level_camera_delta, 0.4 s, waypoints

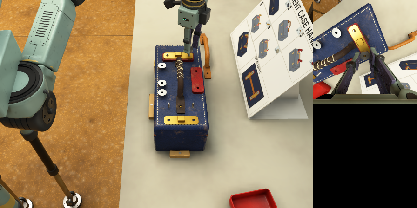R 94 650 747, 0 100 0, 48 0 88, 23. Base. Camera 1639, -1 78 62, 100 1 0

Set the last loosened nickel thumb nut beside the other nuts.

R464467466500552500494 B500500500
